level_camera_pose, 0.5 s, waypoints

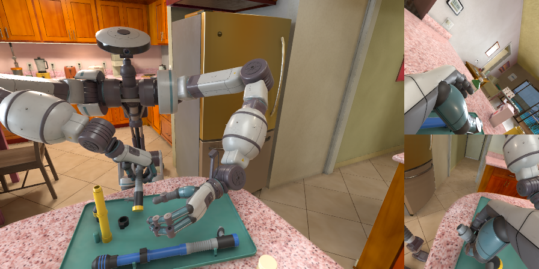R -233 469 707, -13 96 26, 97 7 23, 20, tips 22 37 153, 29 77 154, 6 79 154. L -116 418 468, -98 20 -7, -7 -1 100, 63, tips 22 -16 153, 30 -99 154, 6 -100 154. Camera 585, 1 38 93, 100 -2 0
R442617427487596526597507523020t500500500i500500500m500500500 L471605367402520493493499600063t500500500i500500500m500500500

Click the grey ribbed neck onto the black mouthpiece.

R453611424516578561596503471005t504532488i500479492m500487495 L471605367402520493493499600064t500501500
